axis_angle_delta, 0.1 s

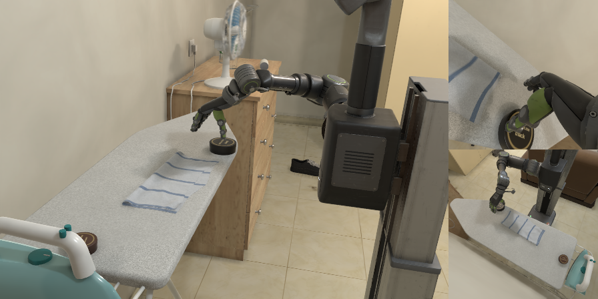R 471 -247 952, 3 -1 -100, 97 -23 4, 83, tips 16 -2 113, 25 100 110, 7 102 114, -11 102 110, -29 96 92. Camera 151 1045 1418, 19 -91 -37, -98 -22 4

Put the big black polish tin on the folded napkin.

position: -2.9 -2.6 -0.1; rotation: 0.19 0.46 -0.87 2.9; thumb: 0.0 0.1 0.1; index: 0.0 0.0 0.0; middle: 0.0 -0.1 0.0; ring: 0.0 0.0 0.0; little: 0.0 0.0 -0.1
